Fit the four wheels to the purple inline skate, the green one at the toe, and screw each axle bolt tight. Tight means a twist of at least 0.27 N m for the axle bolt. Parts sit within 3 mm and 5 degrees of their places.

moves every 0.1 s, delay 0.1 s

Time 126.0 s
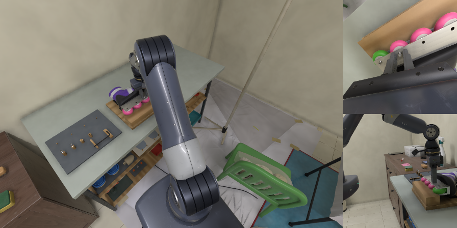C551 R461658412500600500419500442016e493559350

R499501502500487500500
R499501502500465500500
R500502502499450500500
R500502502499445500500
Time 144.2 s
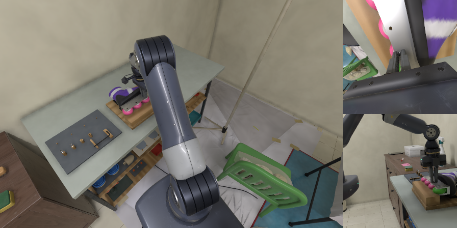C551 R461658412500600500445500583009e492559350

R500502502500555501500
R500502502500556501500
R500502502500556500500
R500502502500556500500
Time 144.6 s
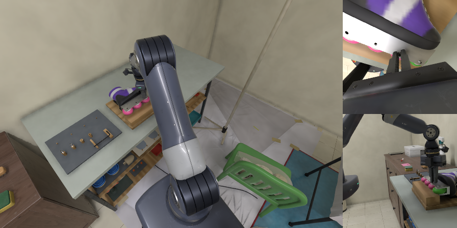C551 R461658412500600500524500597009e493559350

R500502502500556500500
R500502502500555501500
R500502502500556501500
R500502502500556500500
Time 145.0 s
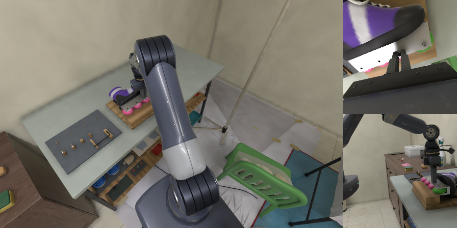C551 R461658412499600500588500547009e493559350

R500502502500556500500
R500502502500555500500
R500502502500555500500
R500502502500556500500
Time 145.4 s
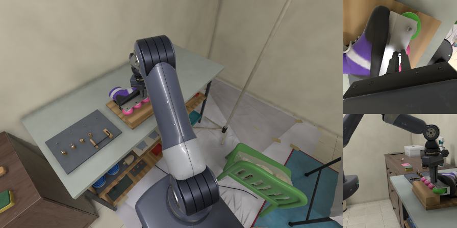C551 R461658412500600500594500467009e493559350

R500502502500557500500
R500501502500556501500
R500501502501556501500
R500501502501555500500
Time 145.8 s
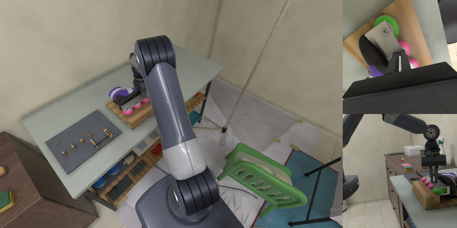C551 R461658412499600500537500407009e493559350

R500502502500555500500
R500501502500556500500
R500501502500556500500
R500501502500556500500
